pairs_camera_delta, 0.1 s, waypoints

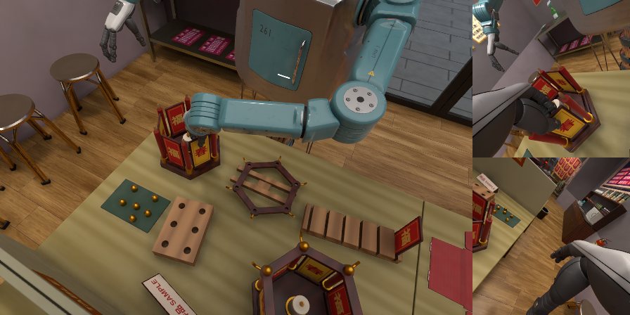R -346 -342 827, -3 60 80, -66 59 -47, 96, tips 15 -12 123, 24 105 124, 6 106 125. L -105 -46 732, -3 61 79, 50 70 -52, 2, tips 15 -39 125, 24 -57 125, 6 -56 126. Base. Camera 1500, 3 -60 -80

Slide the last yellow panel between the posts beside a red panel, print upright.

R: position x=+0 y=+0 z=+0 index index_x=-1 index_y=+0 index_z=+0 middle middle_x=+0 middle_y=+0 middle_z=+0 | L: position x=+0 y=+0 z=+0 grip=+1 thumb thumb_x=+0 thumb_y=+1 thumb_z=+0 | base forward=+0 left=+0 turn_left=+0.0
